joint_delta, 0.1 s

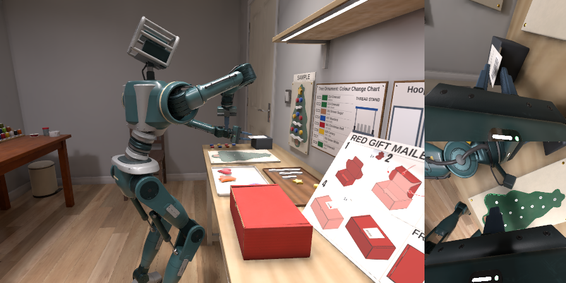R joints 116 25 -115 100 108 -64 21, 472 -60 171, 12 13 -98, 73 -68 0, 0. L joints 66 12 -91 63 -31 -21 18, 689 -50 79, 83 -52 -19, -17 9 -98, 24. Torso joints 360. Base. Camera -500 -1100 398, 62 75 -22, 77 -64 -1

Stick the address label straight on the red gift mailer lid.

L499493503488498505501500 B500500500
